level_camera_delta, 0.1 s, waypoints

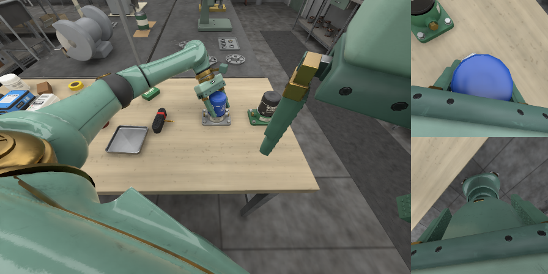R 119 126 56, 0 100 0, 85 0 -52, 110. L 59 400 433, 43 78 -45, -72 0 -69, 67. Base. Camera 462, 0 80 60, 100 0 0

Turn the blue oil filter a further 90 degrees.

R501500500500500500500 L504510494502506501531 B500499500
